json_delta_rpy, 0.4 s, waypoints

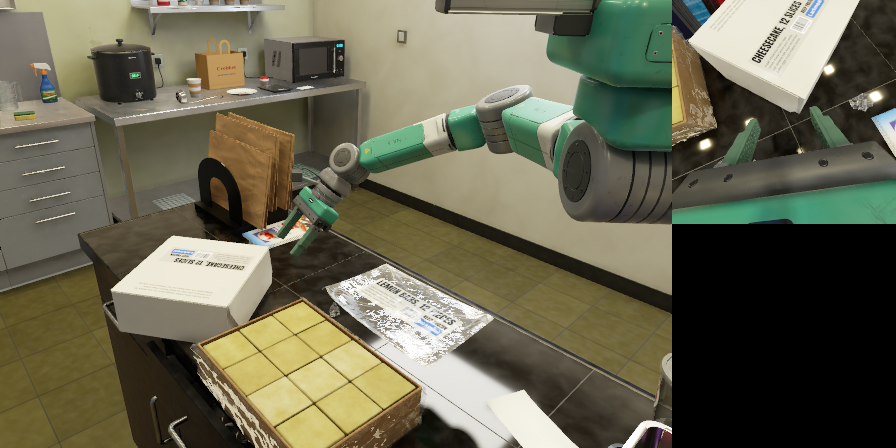R 446 -444 121, 60 24 -76, 48 -87 11, 70. Base. Camera 323 549 641, 2 -90 -43, -100 -3 1

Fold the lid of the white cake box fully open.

{"arm": {"position": {"x": 28.1, "y": -7.7, "z": 0.8}, "rotation": {"roll": -4.9, "pitch": 0.3, "yaw": 3.7}}, "base": {"forward": -0.1, "left": -0.1, "turn_left": 0.0}}
